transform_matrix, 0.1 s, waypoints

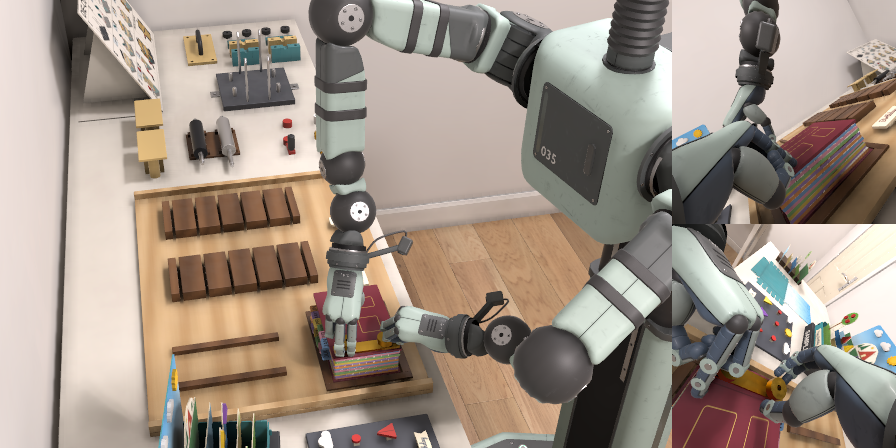R 422 -91 86, 0 -1 -100, 60 80 -1, 31, tips 13 17 105, 20 61 105, 5 61 106, -8 34 55. L 343 -90 71, 20 -62 -75, -74 41 -53, 0, tips 18 -37 68, 14 -42 105, 5 -36 63, -8 -34 56. Base. Camera 905 812 1087, -36 -71 -60, -89 45 1
right matrix: -0.799 0.601 0.001 0.422 0.601 0.799 -0.009 -0.091 -0.006 -0.007 -1.000 0.086; gripper: 0.031; thumb: 0.013 0.017 0.105; index: 0.020 0.061 0.105; middle: 0.005 0.061 0.106; ring: -0.008 0.034 0.055
left matrix: -0.640 -0.742 0.202 0.343 -0.667 0.406 -0.625 -0.090 0.381 -0.534 -0.754 0.071; gripper: 0.000; thumb: 0.018 -0.037 0.068; index: 0.014 -0.042 0.105; middle: 0.005 -0.036 0.063; ring: -0.008 -0.034 0.056
base: 0.000 0.000 0.000

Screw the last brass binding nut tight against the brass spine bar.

right matrix: -0.999 -0.039 0.004 0.422 -0.039 0.999 -0.005 -0.092 -0.003 -0.005 -1.000 0.086; gripper: 0.032; thumb: 0.012 0.017 0.105
left matrix: -0.640 -0.741 0.200 0.343 -0.668 0.409 -0.622 -0.090 0.379 -0.532 -0.757 0.070; thumb: 0.019 -0.037 0.068; index: 0.013 -0.047 0.106
base: 0.000 0.000 -0.001
